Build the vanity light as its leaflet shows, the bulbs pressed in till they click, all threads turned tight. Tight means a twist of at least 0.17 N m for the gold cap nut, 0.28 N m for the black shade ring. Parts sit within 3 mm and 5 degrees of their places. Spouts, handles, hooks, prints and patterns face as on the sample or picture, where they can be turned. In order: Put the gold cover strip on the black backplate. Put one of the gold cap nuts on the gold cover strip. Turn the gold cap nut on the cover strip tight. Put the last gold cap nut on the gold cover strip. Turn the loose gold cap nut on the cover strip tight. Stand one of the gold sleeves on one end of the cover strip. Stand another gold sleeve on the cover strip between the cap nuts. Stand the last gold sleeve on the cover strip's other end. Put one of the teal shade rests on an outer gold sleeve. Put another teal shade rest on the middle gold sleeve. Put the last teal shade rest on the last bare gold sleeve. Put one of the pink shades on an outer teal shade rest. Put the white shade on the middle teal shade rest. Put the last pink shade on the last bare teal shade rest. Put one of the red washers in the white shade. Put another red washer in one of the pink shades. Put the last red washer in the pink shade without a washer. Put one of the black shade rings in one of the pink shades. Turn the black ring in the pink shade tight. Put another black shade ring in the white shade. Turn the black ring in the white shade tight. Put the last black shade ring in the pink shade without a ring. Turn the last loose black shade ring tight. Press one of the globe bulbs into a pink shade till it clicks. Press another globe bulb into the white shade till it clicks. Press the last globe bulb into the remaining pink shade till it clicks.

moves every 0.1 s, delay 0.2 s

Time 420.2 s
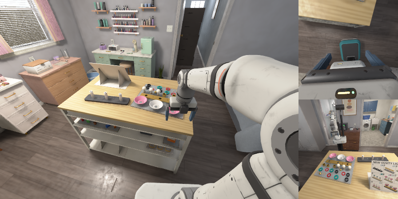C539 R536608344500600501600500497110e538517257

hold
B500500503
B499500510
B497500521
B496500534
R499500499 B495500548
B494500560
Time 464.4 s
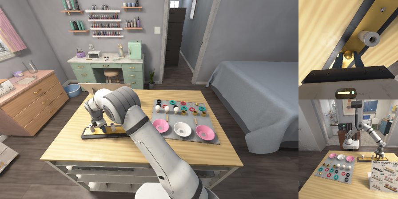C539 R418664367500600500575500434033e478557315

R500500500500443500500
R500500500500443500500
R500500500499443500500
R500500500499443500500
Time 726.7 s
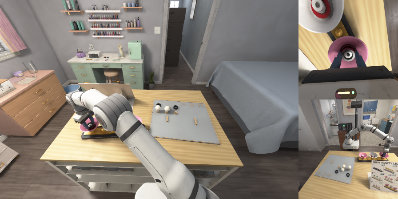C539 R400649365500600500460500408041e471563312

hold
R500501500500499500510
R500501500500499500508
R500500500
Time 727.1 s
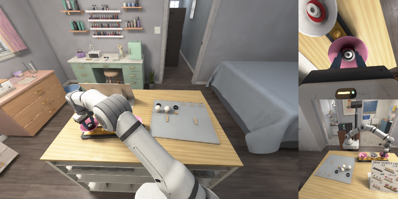C539 R400649365500600500456500410045e471564313

hold
R500499500501496500500
R500500500500477500500
R500499500500456500500
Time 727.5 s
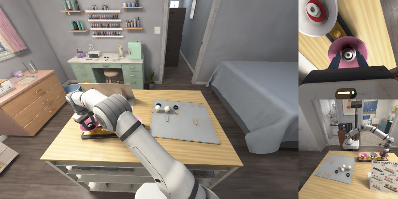C539 R400649365500600500458500409049e471563312

R500499500500445500500
R500499499499443500500
R500500499499443500500
R500500500499443500500
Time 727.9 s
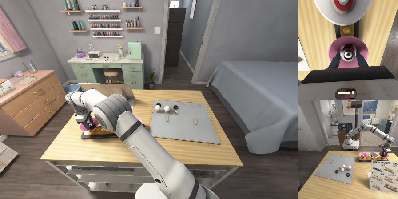C539 R400649365500600500528500404049e471563312

R501500500500443500500
R500500500500443500500
R500500500499443500500
R500500500499442500500
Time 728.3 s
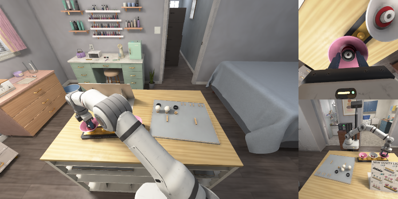C539 R400649365500600500590500457049e471563312

R500500500500442500500
R500499500500443500500
R500499500499443500500
R501500500499443500500
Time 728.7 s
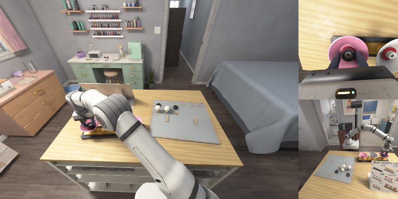C539 R400649365500600500592500538049e471563312

R501500500500443500500
R500499500500443500500
R499499500500443500500
R500500500500443500500
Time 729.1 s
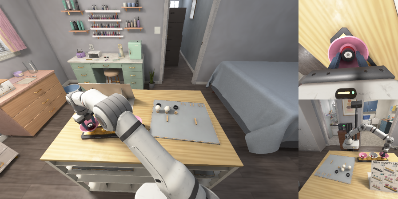C539 R400649365500600500543500590049e471563312

R500500500500443500500
R500499500499443500500
R500500500499443500500
R500500500500443500500
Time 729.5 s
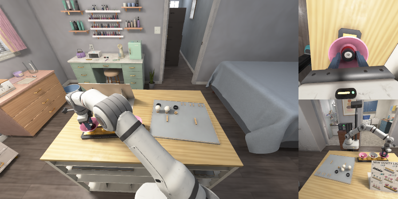C539 R400649365500600500462500593049e471563312

R500500499500443500500
R500499499500442500500
R500499500500442500500
R500499500500443500500
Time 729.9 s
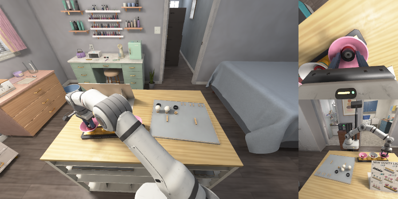C539 R400649365500600500406500534049e471563312

R500500500500443500500
R500500500499447500500
R501500500499466500500
R501500500500487500500
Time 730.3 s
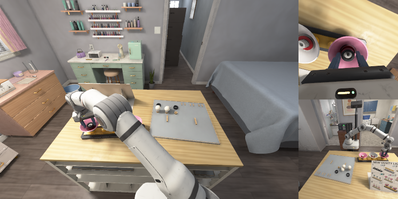C539 R400649365500600500412500453049e471563312

hold
R500499500500500500488
hold
hold
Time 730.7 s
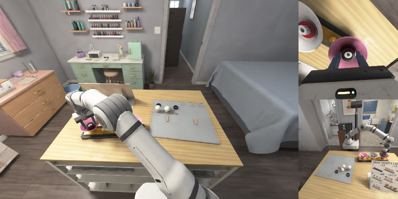C539 R400649365500600500423500436049e471563312

hold
R500500500
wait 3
R500500500500524500500
R500500500501547500500
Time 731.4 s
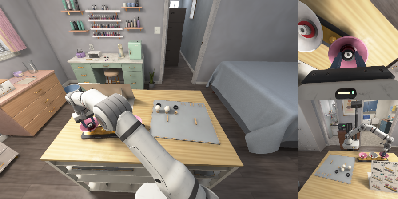C539 R400649365500600500423500436041e471563312

R500500500501556500500
R500500500501557500500
R500500500500557500500
R500500500500557500500
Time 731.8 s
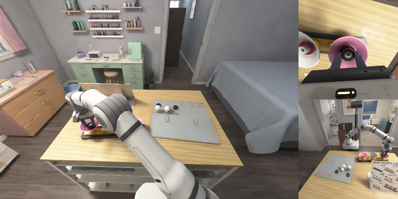C539 R400649365500600500400500494041e471563312

R500500500501557500500
R500500500501558500500
R500500500500558500500
R500500500500557500500
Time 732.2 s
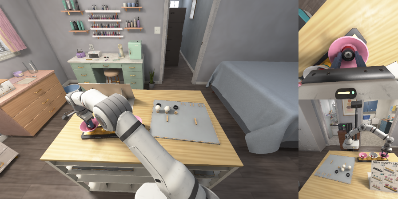C539 R400649365500600500429500570041e471563312

R500500500501557500500
R500500500501557500500
R500500500501557500500
R500500500501557500500
